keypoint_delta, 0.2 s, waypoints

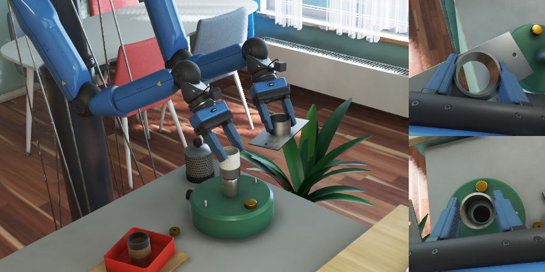R 16 717 1336, 45 75 -49, -74 0 -68, 50. L 158 726 1495, 24 73 -64, -94 0 -35, 59. Base. Camera 912, -3 45 89, 100 7 0

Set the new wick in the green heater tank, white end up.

R500504500493501493508501506 L500499500509501504490501497 B500500500
